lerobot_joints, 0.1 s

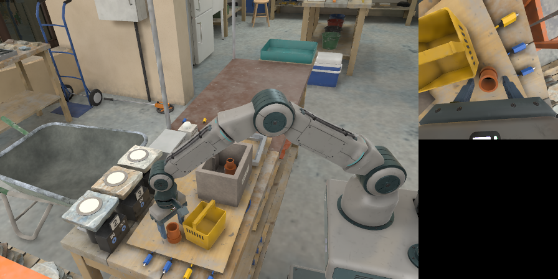R joints -17 51 1 77 -1 53 47, 646 186 63, -1 0 -100, 48 88 -1, 64. Torso joints 529. Base. Camera 303 783 867, 26 -78 -57, -96 -28 -6
{"j1.pos": -17.0, "j2.pos": 50.6, "j3.pos": 1.0, "j4.pos": 77.2, "j5.pos": -0.7, "j6.pos": 52.8, "j7.pos": 46.6, "grip.pos": 58, "t1.pos": 528.7, "forward.pos": 0.0, "left.pos": 0.0, "turn_left.pos": 0.0}

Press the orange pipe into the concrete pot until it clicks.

{"j1.pos": -17.0, "j2.pos": 51.2, "j3.pos": 0.9, "j4.pos": 77.4, "j5.pos": -0.7, "j6.pos": 51.9, "j7.pos": 46.6, "grip.pos": 58, "t1.pos": 528.8, "forward.pos": 0.0, "left.pos": 0.0, "turn_left.pos": 0.0}
